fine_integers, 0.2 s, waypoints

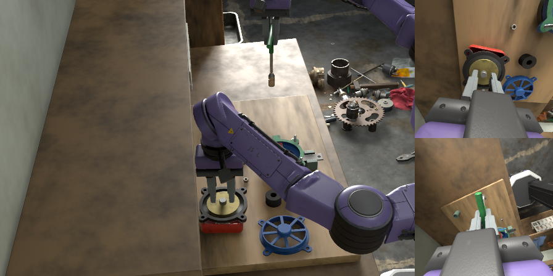R 452 -339 215, 0 0 -100, -99 17 0, 11. L 585 89 85, 0 0 -100, -100 4 0, 28. Base. Camera 538 1027 982, 6 -78 -62, -100 -1 -7
45208,-33924,21514,-20234,24022,38,1115,58531,8859,8524,21703,-22693,21,2804,0,0,0

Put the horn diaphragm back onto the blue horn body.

45204,-33907,21569,-20235,24024,34,0,58496,8860,7451,21699,-22691,19,2804,-21,2,0
